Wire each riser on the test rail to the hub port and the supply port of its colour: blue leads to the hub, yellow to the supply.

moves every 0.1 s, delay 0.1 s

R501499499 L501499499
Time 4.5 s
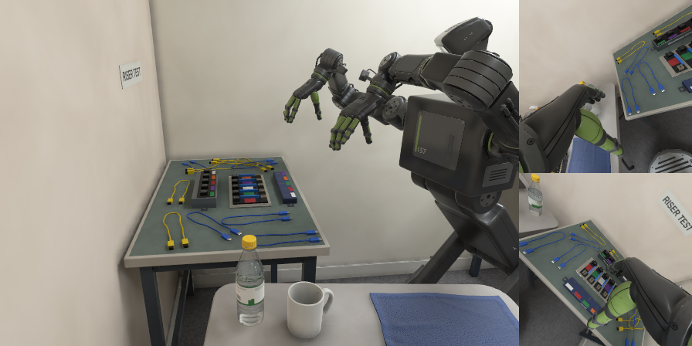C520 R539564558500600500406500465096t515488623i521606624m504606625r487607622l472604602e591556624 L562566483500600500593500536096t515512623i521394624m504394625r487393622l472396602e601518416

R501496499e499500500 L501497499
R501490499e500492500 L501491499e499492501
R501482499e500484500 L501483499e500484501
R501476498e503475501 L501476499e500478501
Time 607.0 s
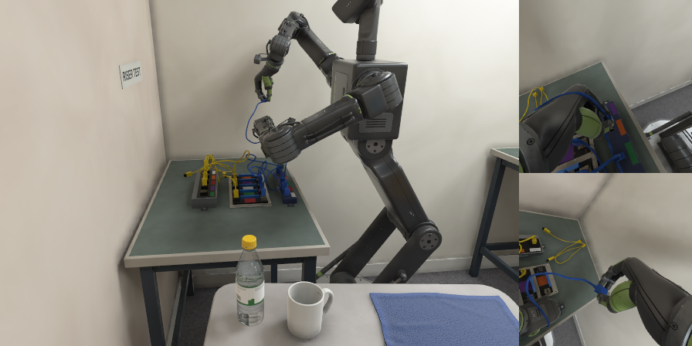C520 R504554607515599509434503575012t515534624i523561625m506561625r490543556l478542551e538484654 L519617586534594504510500400000t515465624i516446626m506455563r490458556l478459551e516568486

L500501499t501489497i502513495r500499500
R501498498 L501500499
L501500499
hold
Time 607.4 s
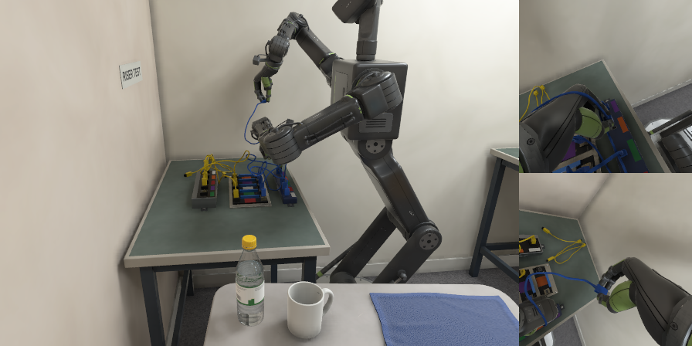C520 R504554608515599509434503575012t515534624i523561625m506561625r490543556l478542551e538484653 L519618585534594504510500400000t515465624i516447626m506455563r490457556l478459551e516568486

R501499499
hold
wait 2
R501499498
hold
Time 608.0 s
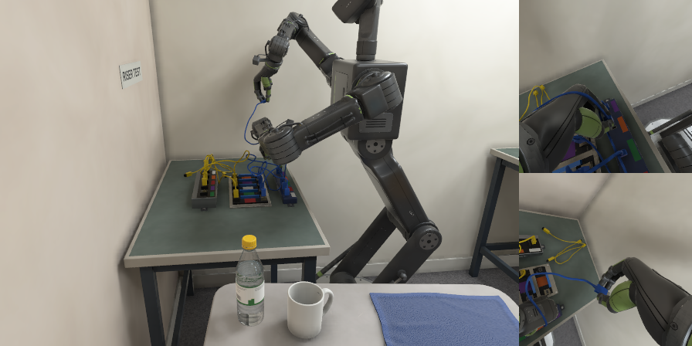C520 R504554607515599509434503575012t515534624i523561625m506561625r490543556l478542551e538484653 L519618585534594504510500400000t515465624i516447626m506455563r490457556l478459551e516568486

hold
hold
L501507497504497501500
L502515495506495501500
L502514495504496501500
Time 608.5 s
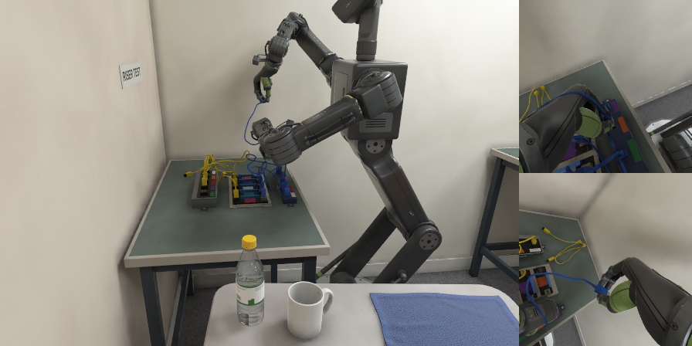C520 R504554607515599509434503575012t515534624i523561625m506561625r490543556l478542551e538484653 L519620585533594508513504401000t515465624i516447626m506455563r490457556l478459551e518571483

L501507498502498501500
hold
hold
hold
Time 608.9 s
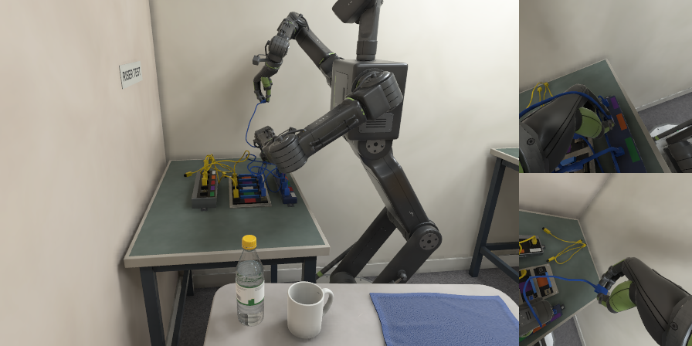C520 R504554607515599509434503575012t515534624i523561625m506561625r490543556l478542551e538484653 L519623585532594511515507401000t515465624i516447626m506455563r490457556l478459551e519573482

L501500499
hold
hold
hold
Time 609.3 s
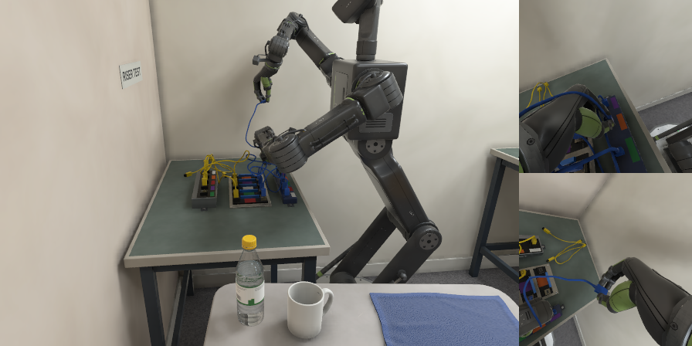C520 R504554607515599509434503575012t515534624i523561625m506561625r490543556l478542551e538484653 L519623585532594511515506401000t515465624i516447626m506455563r490457556l478459551e519573482

Rt501513496i499492497
hold
L500499499
hold
hold
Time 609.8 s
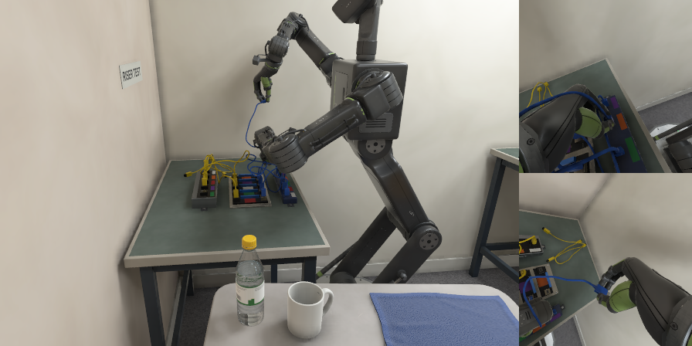C520 R504554607515599509434503575012t515533624i523560625m506560625r490543556l478542551e538484653 L519623584532594511515506401000t515465624i516447626m506455563r490457556l478459551e519573482

hold
L501499499500500499500
L501500499
L501502500499500499500
L501503500
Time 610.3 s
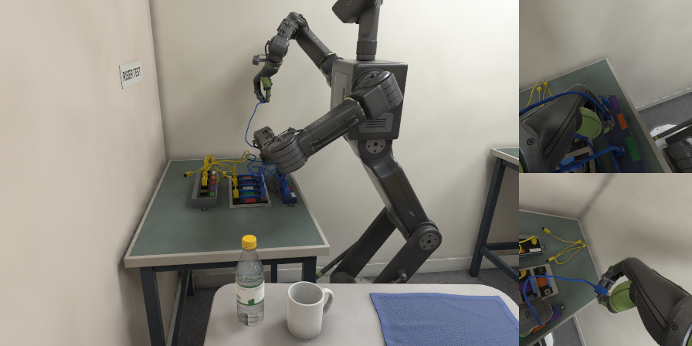C520 R504554607515599509434503575012t515533624i523560625m506560625r490543556l478542551e538484653 L519624584533594511515506401000t515465624i516447626m506455563r490457556l478459551e519573482

L501503499500500500500
L501503499
hold
hold
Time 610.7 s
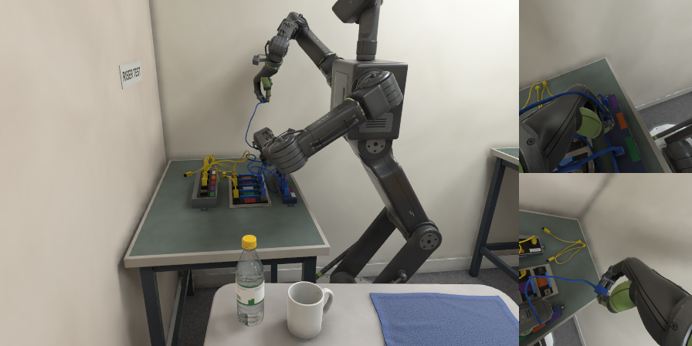C520 R504554607515599509434503575012t515533624i523560625m506560625r490543556l478542551e538484653 L519625585534594511515506401000t516466624i516447626m506455563r490457556l478459551e520574482

R501499499
hold
hold
L501502498500498500500
L501501498500497500500
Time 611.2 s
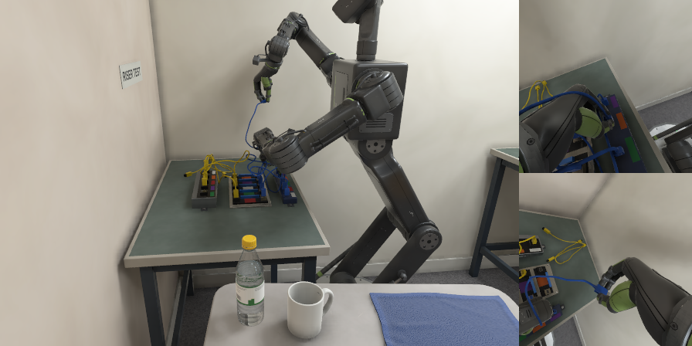C520 R504554607515599509434503575012t515533624i523560625m506560625r490543556l478542551e538484653 L519625585534594511516506402000t516466624i516447626m506455563r490457556l478459551e520574482

L501502499500501500500
L501503500500507501500e497498505
L501503499500504501500
L501502498500498500500
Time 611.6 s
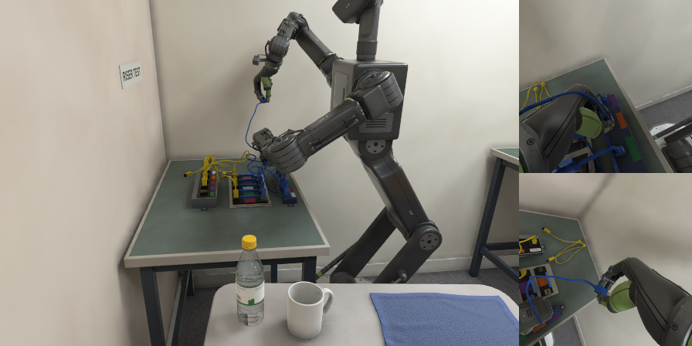C520 R504554607515599509434503575012t515533624i523560625m506560625r490543556l478542551e538484653 L519625585534594510512506401000t516466624i516447626m506455563r490457556l478459551e519573483

L501502498
hold
hold
Lt501485495i503515494
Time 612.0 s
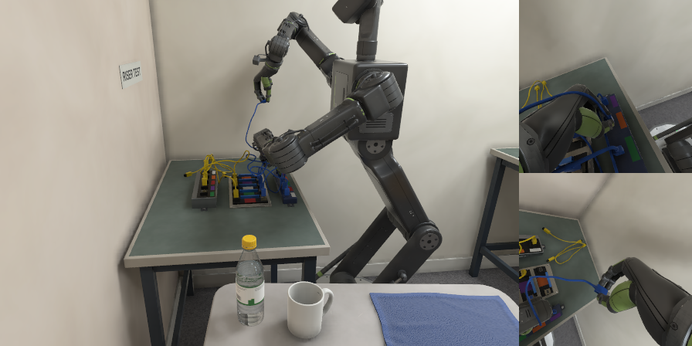C520 R504554607515599509434503575012t515533624i523560625m506560625r490543556l478542551e538484653 L519625584534594511515506401000t516466624i516447626m506455563r490457556l478459551e519573482

L501502499t502476491i505523489m500500501l501500501
L501504499t502472488i505528486
L501506499i505528485
hold
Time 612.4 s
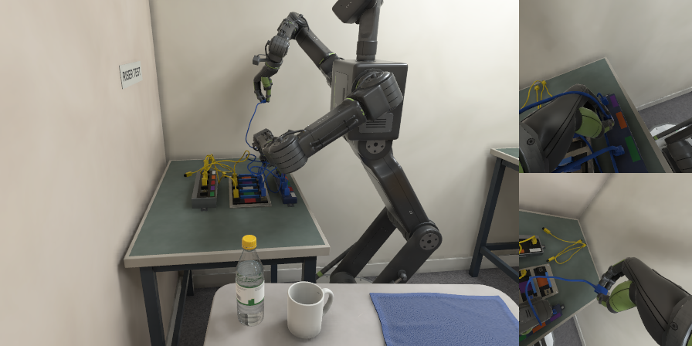C520 R504554607515599509434503575012t515533624i523560625m506560625r490543556l478542551e538484653 L519626585534594511515506401000t516464624i517447626m506455563r490457556l478459551e519574482

Lt502472488m500500499l500500499
L501504498
hold
hold
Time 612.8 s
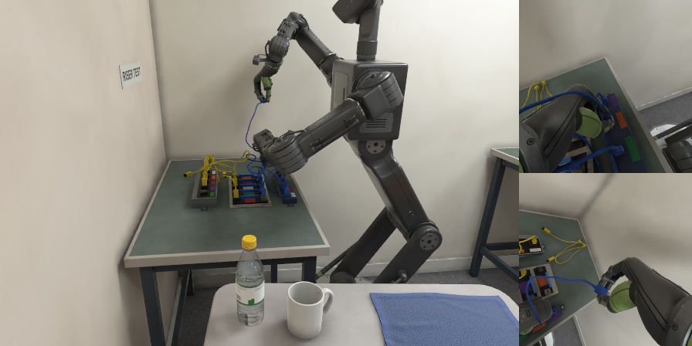C520 R504554607515599509434503575012t515533624i523560625m506560625r490543556l478542551e538484653 L519626585534594511515506401000t516464624i517447626m506455563r490457556l478459551e520574482

Lt504465482i507535479
Lt504463481i508537477
L501505498
L501507498
L501508498
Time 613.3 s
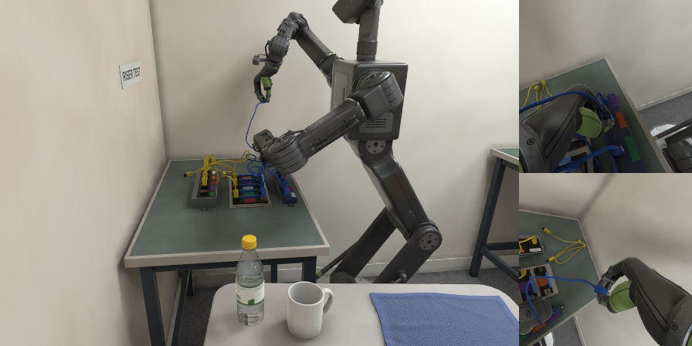C520 R504554607515599509434503575012t515533624i523560625m506560625r490543556l478542551e538484653 L519626584534593511515506401000t516464624i517447626m506455563r490457556l478459551e520574482

L501507498
L501506498
hold
hold
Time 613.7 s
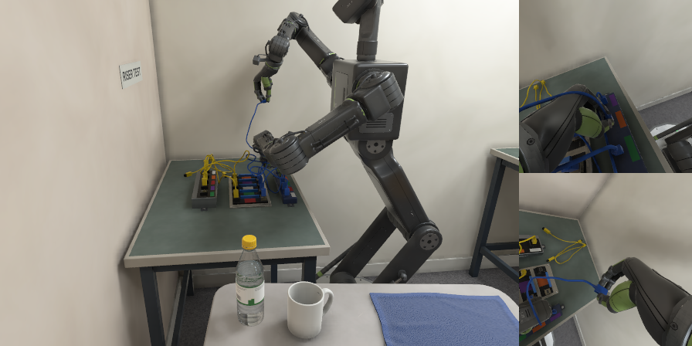C520 R504554607515599509434503575012t515533624i523560625m506560625r490543556l478542551e538484653 L519627584534593511515506401000t516464624i517447626m506455563r490457556l478459551e520575482

L501502498
L501498499
L501497499
L501497499t504463480i508538476
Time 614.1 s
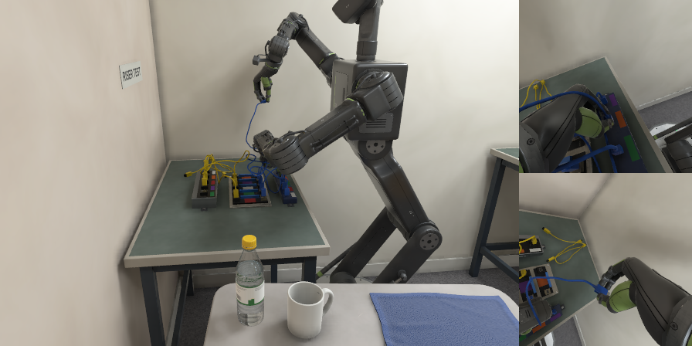C520 R504554607515599509434503575012t515533624i523560625m506560625r490543556l478542551e538484653 L519627584534594510515506401000t516464624i516447626m506455563r490457556l478459551e520574482

L501497499
hold
hold
L501498499
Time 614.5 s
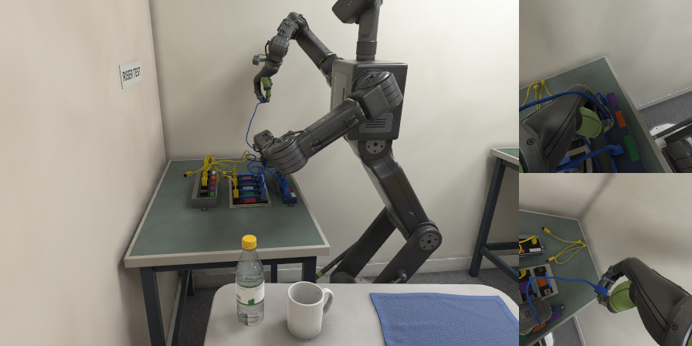C520 R504554607515599509434503575012t515533624i523560625m506560625r490543556l478542551e538484653 L519627584534594511515506401000t515464624i517447626m506455563r490457556l478459551e520574482

Rt502514496i499493498m500492496 L501499499t505463481i508538477
Lt503473488i505527486m500500502r500501501l500501501
Lt501494497i501504496m500501504r500502506l501501503
Lt500509500i499487499m500501509r500501506l501502507
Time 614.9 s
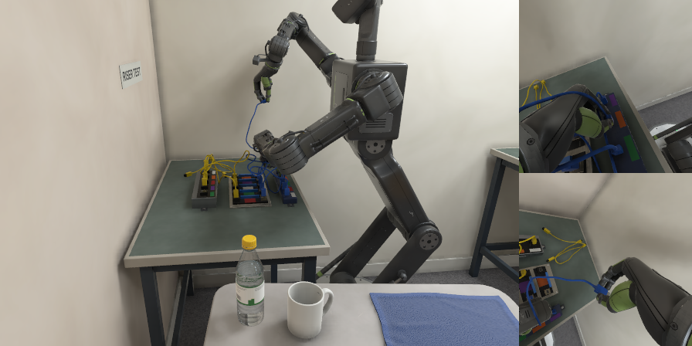C520 R504554607515599509434503575012t516533624i523560625m506560624r490543556l478542551e538484653 L519627584534594511515506401000t515464624i517446626m506455565r490458558l478459552e520574482

Lt500512501i499485500m500501506r500501504l501501505
Lt500512501i498484500m500500504r500500502
Lt500505500i499489500m500500505r500500502l500500502
Lt500501500i499493500m500500505r500500502
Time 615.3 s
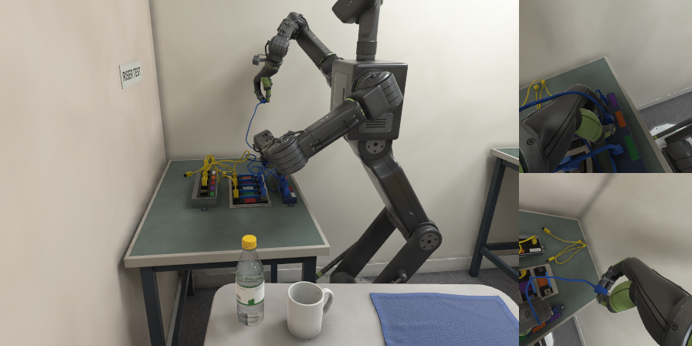C520 R504554607515599509434503575012t516533624i523560625m506560624r490543556l478542551e538484653 L519627584534594511515506401018t515476624i515430625m506456573r490459563l479461557e520574482

L501498499t500499500m500500505r500500502l500500502
L501493499
L501485500i499500500r500501501
Rm499494498 L500476500i499501500r500501501
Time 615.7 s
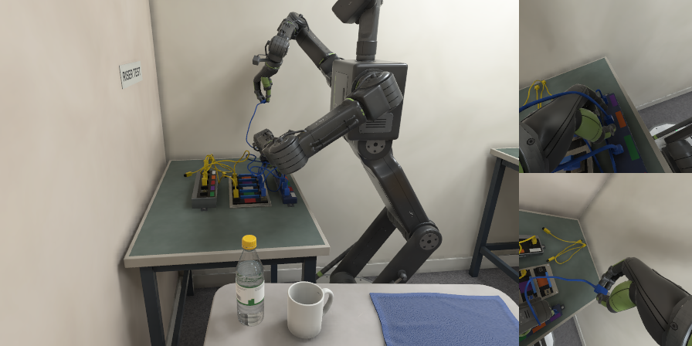C520 R504554607515599509434503575012t516533624i523560625m506560624r490543556l478542551e538484653 L519624584534594511515506401019t515475624i515427625m506456577r490459565l478461559e519573482

L498470499i500503500
L495463497m500500499e490478497
L494458494i501504500m500501498
L495454490
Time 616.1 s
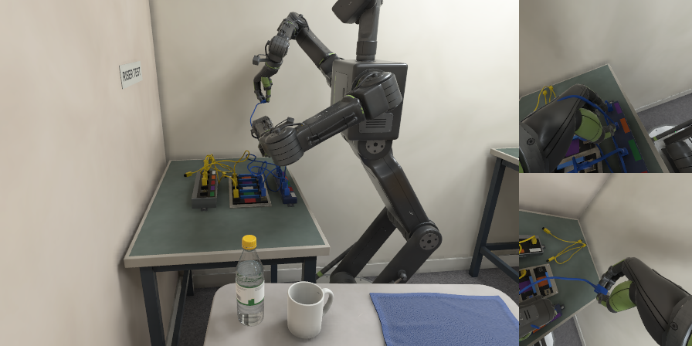C520 R504554607515599509434503575012t516533624i523561625m506560625r490543556l478542551e538484653 L517609583533594511515506401017t515475624i515430625m506457576r490460566l478461559e516565480

L496453487m500500498
L497457484
R501500497499499501500 L498460484
R500506488497497503500 L498464488503503499500
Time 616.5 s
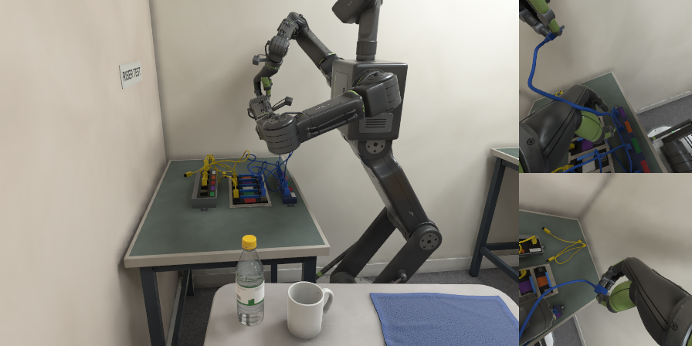C520 R504554607514599508434503575012t516533624i523561625m506560625r490543556l478542551e538484653 L515591577533594511515506401016t515475624i515431625m506457574r490460566l478461559e514556475

R498513477494495506500 L496467491507506497500
R497519466491492508500 L489465487512508495500
R496523459489489509500 L481462480516509494500
R495524457487488508500 L475464474521509493500
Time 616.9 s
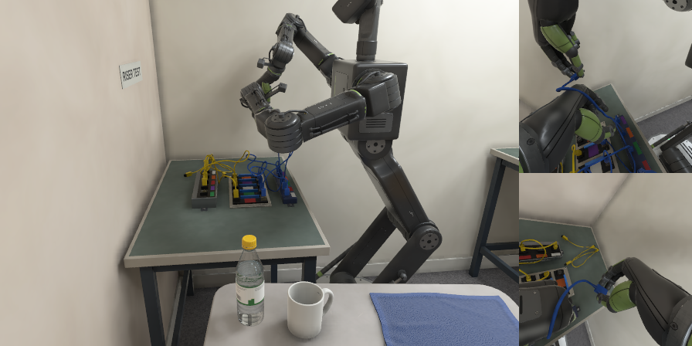C520 R502562593503600497425504566012t515533624i523560625m506560625r490543556l478542551e532486648 L510576572541589522505521402016t515475624i515431625m506457574r490460566l478461559e516557471

R495525457485487507500e481512489 L471469470524508494500
R495525458484487505500 L467475467527507495500
R495525459483487504500t501509497m500499500 L465480466530504497500
R494523462484487503500t500505498m500499500 L467496468530502498500e512526503
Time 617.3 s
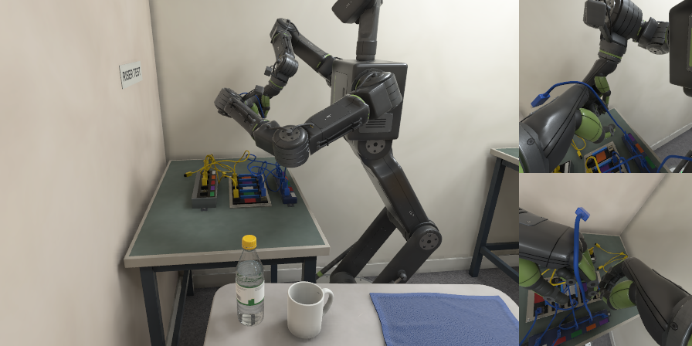C520 R499573575498597475413511548000t516545621i523555623m506554622r490543556l478542551e523493644 L497565560550572549499557418016t515475624i515431625m506457574r490460566l478461559e521567468

R494520468485488502500t499495503i501501502m501501503r500497510l501497509 L471509472529500499500
R495514476488491501500m501500503 L478519481527497500500
R497510484492494500500t499497503i501499501m501499502 L487526490524495500500
R499505492496497500500t500501501i500496500m500496500 L495525498518496501500e514531520
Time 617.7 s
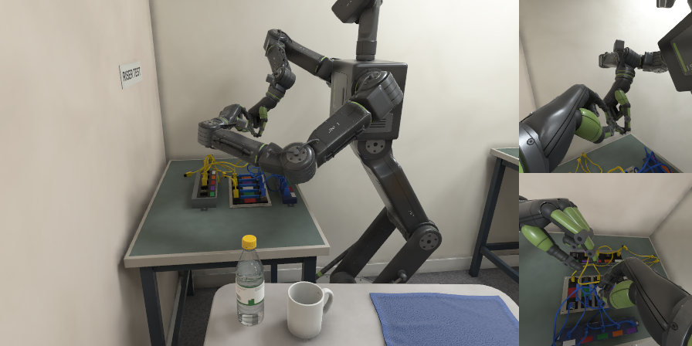C520 R496580563502591460407517533000t515540624i524556625m507554625r490540565l478539559e517502644 L486571552547546575502585447016t515475624i515431625m506457574r490460566l478461559e527579472

Rt500503500i500495500m500496500 L500517501511497501500
Ri500495500
Rt500507498i499498499m500497498l501500499 L502500501
Rt501512496i499497498m499495497r500500497l501500497
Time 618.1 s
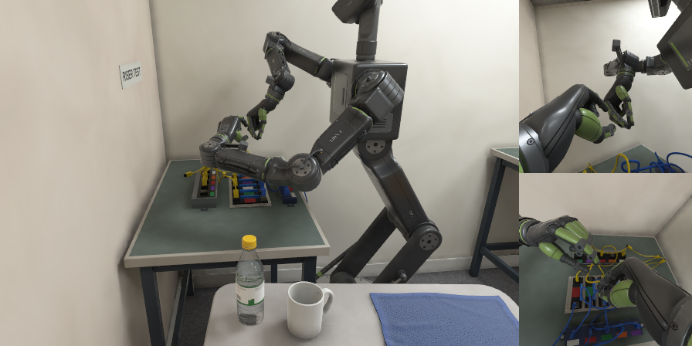C520 R497581562503591458407517532000t515542625i524551625m507551626r490540566l478539560e517503644 L486575552545538581502590456016t515475624i515431625m506457574r490460566l478461559e530585476

Rt500506498i499500499m499498498 L501499500500500500500
R501499500m500498499r500500497l501500497
Rr500501498l500501498
Rm500497499r500501498
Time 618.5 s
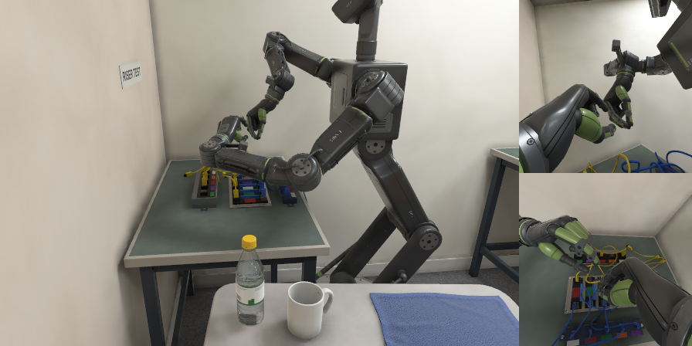C520 R496581562503591458407517532000t515544624i523553625m507552625r490540562l479539556e517503644 L486575552545538581502590456016t515475624i515431625m506457574r490460566l478461559e530585476

Rl500501499
hold
hold
hold
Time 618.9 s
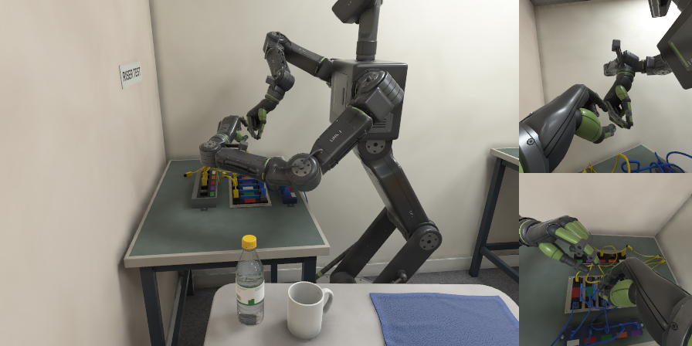C520 R496581562502591458407517532000t515544624i523553625m506552625r490541561l478540555e517503644 L486575552545538581502590456016t515475624i515431625m506457574r490460566l478461559e530585476

hold
hold
hold
hold
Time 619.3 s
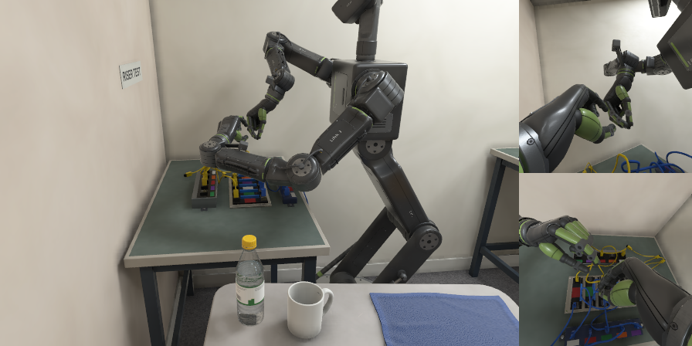C520 R496581562502591458407517532000t515544624i523553625m506552625r490541561l478540555e517503644 L486575552545538581502590456016t515475624i515431625m506457574r490460566l478461559e530585476

hold
hold
hold
Rt501504499m499498499
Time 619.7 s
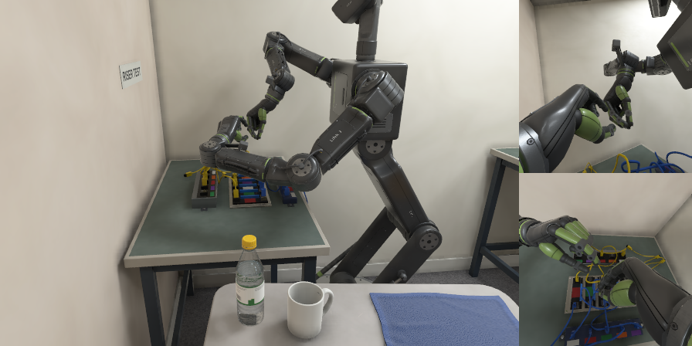C520 R496581562502591458407517532000t515544624i523553625m506552625r490541561l478540555e517503644 L486575552545538581502590456016t515475624i515431625m506457574r490460566l478461559e530585476

hold
hold
Rt500504499m500497499
hold
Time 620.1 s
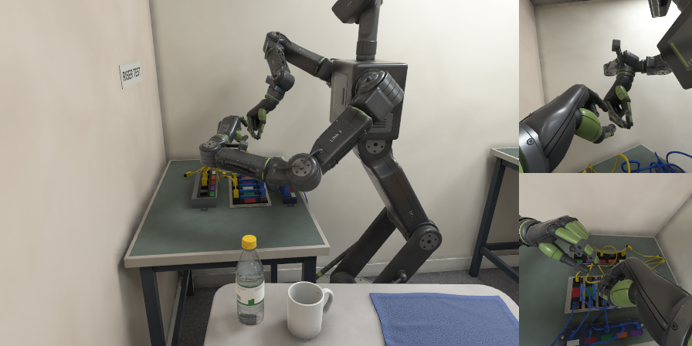C520 R496581562502591458407517532000t515544624i523553625m506552625r490541561l478540555e517503644 L486575552545538581502590456016t515475624i515431625m506457574r490460566l478461559e530585476

hold
hold
hold
hold
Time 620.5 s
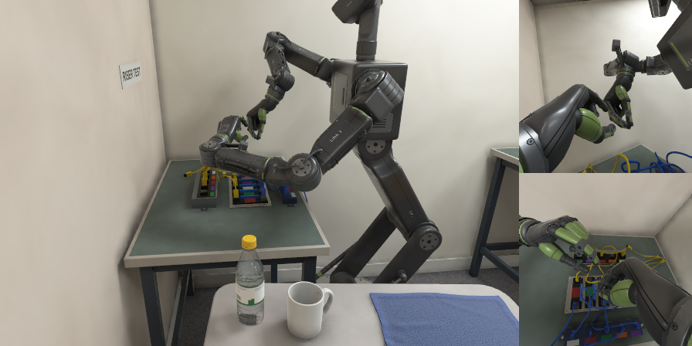C520 R496581562502591458407517532000t515543624i523553625m506552626r490541561l478540555e517503644 L486575552545538581502590456016t515475624i515431625m506457574r490460566l478461559e530585476

hold
hold
hold
hold
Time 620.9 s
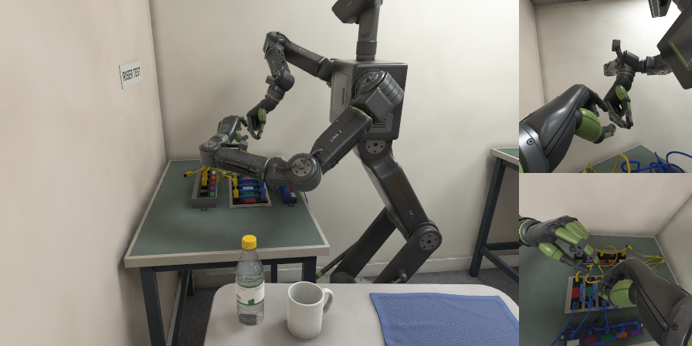C520 R496581562502591458407517532000t515543624i523553625m506552626r490541561l478540555e517503644 L486575552545538581502590456016t515475624i515431625m506457574r490460566l478461559e530585476

hold
hold
hold
hold
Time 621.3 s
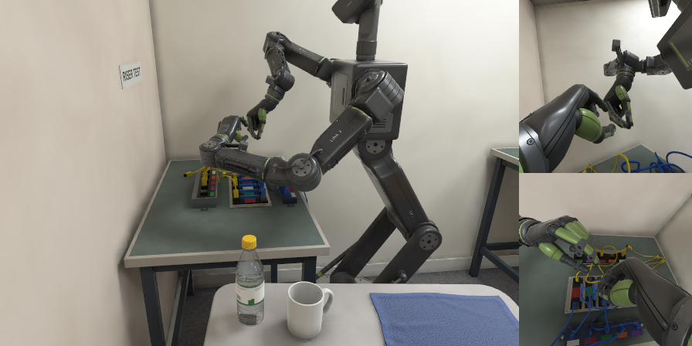C520 R496581562502591458407517532000t515543624i523553625m506552626r490541561l478540555e517503644 L486575552545538581502590456016t515475624i515431625m506457574r490460566l478461559e530585476

hold
hold
hold
hold
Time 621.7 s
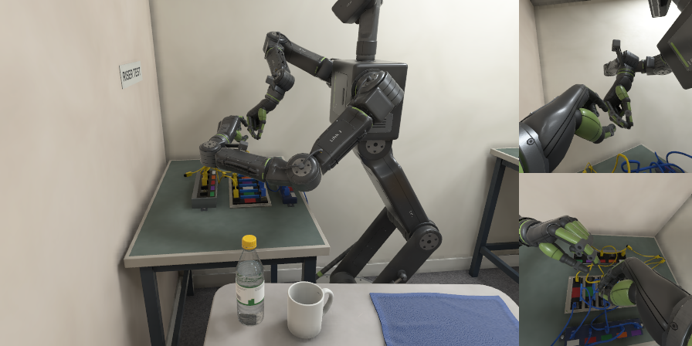C520 R496581562502591458407517532000t515543624i523553625m506552626r490541561l478540555e517503644 L486575552545538581502590456016t515475624i515431625m506457574r490460566l478461559e530585476

hold
hold
R507491498505495499500
R515484497510490497500t500500499i500501500m500501499r500500501l500500501
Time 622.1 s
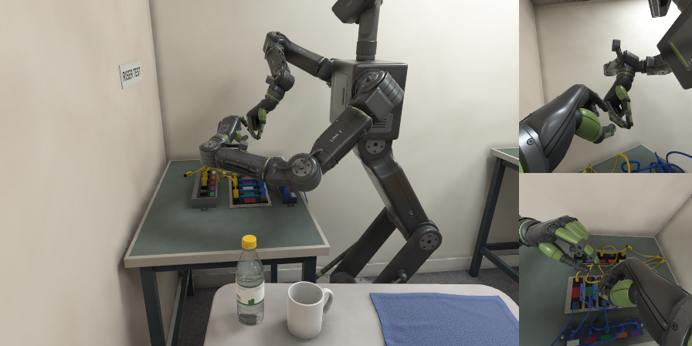C520 R497580562504592461406517530000t515543624i523553625m506552626r490541561l478540555e518501643 L486575552545538581502590456016t515475624i515431625m506457574r490460566l478461559e530585476

R527490495515486495500t500491500i501508500m501508500r500500502l500500502
R537502493518483494500t500485500i501512500m500514500r500499505l500500503
R539515492518481493500t500486500i500511500l500500502e492490462
R534525493518480492500m500507500r500500502e489498459
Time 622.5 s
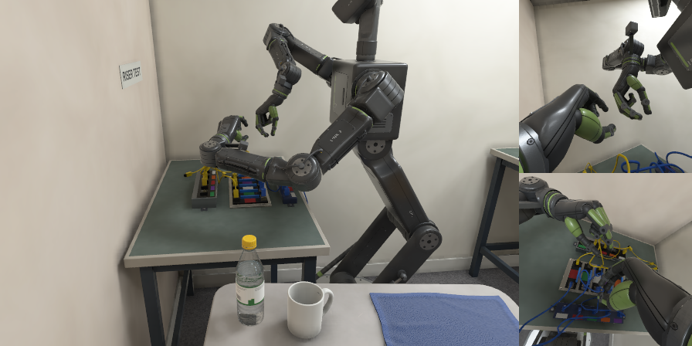C520 R511580560518597487403520512018t515531624i524564625m506564625r490540565l478540558e517494631 L486575552545538581502590456016t515475624i515431625m506457574r490460566l478461559e530585476

R527532494517479492500r500500501l500499501
R521534495515480492500
R514529497512484493500
R508523498509488495500l501500501e488521483
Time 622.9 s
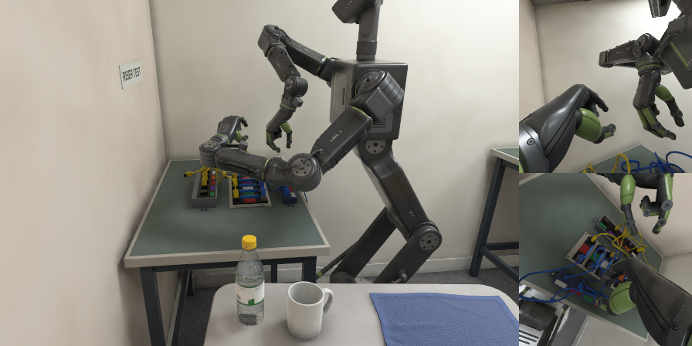C520 R520594559529594516405531491023t515528624i523566625m506566625r490540566l478539559e511499616 L486575552545538581502590456016t515475624i515431625m506457574r490460566l478461559e530585476

R504517499505493497500e490522492
R502513500502496499500e492519498
R501507501
R501503501
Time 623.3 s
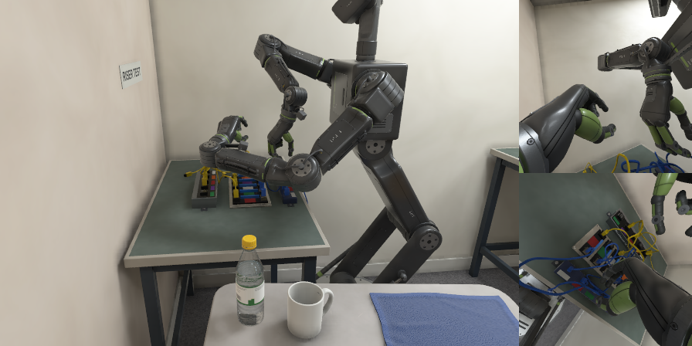C520 R521600559530592523407534485024t515528624i523566625m506566625r490540566l479539560e508507613 L486575552545538581502590456016t515475624i515431625m506457574r490460566l478461559e530585476

R501500500500500500500
hold
hold
hold
hold
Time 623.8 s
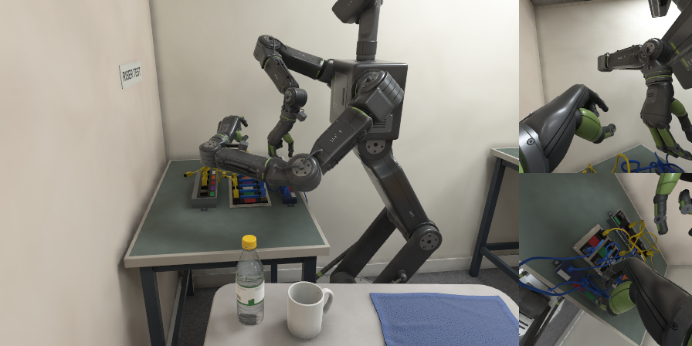C520 R521600559530592524407534485024t515528624i523566625m506566625r490540566l479539560e508507613 L486575552545538581502590456016t515475624i515431625m506457574r490460566l478461559e530585476

R501499501
R501500502
hold
R501499502
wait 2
